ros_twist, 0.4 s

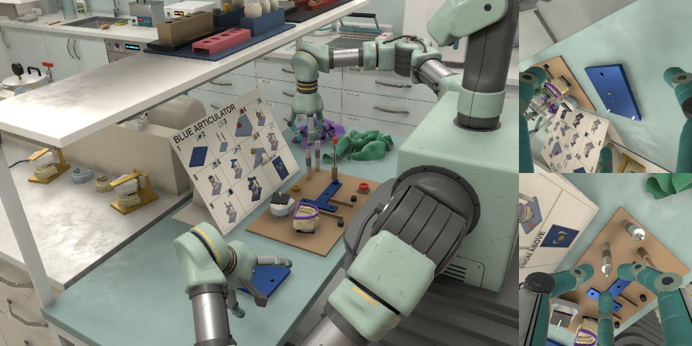R 542 -405 152, 0 0 -100, -99 -16 0, 32, tips 0 -24 147, 21 12 146, -21 12 147. L 377 154 111, 10 -66 -75, -10 74 -67, 141, tips 0 78 147, 69 -39 146, -69 -39 147. Base. Camera -81 758 763, 50 -72 -48, -84 -54 -6

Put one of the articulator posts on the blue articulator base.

right_twist: {linear: {x: -0.004, y: 0.001, z: -0.079}, angular: {x: 0.00, y: 0.00, z: 0.00}}
right_gripper: {position: 0.032}
right_thumb: {thumb_x: 0.000, thumb_y: 0.000, thumb_z: 0.000}
right_index: {index_x: 0.000, index_y: 0.000, index_z: 0.000}
right_middle: {middle_x: 0.000, middle_y: 0.000, middle_z: 0.000}
left_twist: {linear: {x: -0.001, y: 0.001, z: 0.000}, angular: {x: 0.00, y: 0.00, z: 0.00}}
left_gripper: {position: 0.110}
left_thumb: {thumb_x: 0.000, thumb_y: -0.030, thumb_z: -0.001}
left_index: {index_x: -0.034, index_y: 0.019, index_z: 0.000}
left_middle: {middle_x: 0.037, middle_y: 0.020, middle_z: 0.000}
cmd_vel: {linear: {x: 0.000, y: 0.000}, angular: {z: 0.000}}
